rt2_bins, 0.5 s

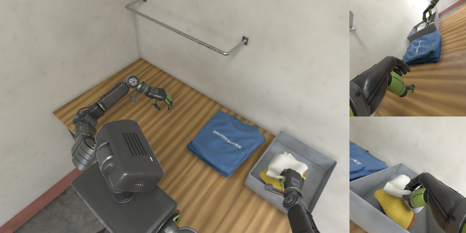R 600 -335 916, 37 23 -90, 90 16 41, 7, tips 17 37 124, 22 59 126, 5 60 125, -13 55 122, -28 56 109. L 518 323 976, 16 -23 -96, -55 78 -28, 40, tips 15 -20 124, 21 -75 125, 4 -75 126, -13 -75 122, -28 -77 109. Base. Camera -87 -292 1924, 48 43 -76, 66 -75 0

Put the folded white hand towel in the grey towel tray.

0 126 128 129 127 139 129 204 126 109 133 129 140 131 128 136 129 128 136 128 128 135 128 128 128 128 128 128 128 148 128 128 128 128 128 128 128 128 128 128 128 128 128 128 128 128 128 128
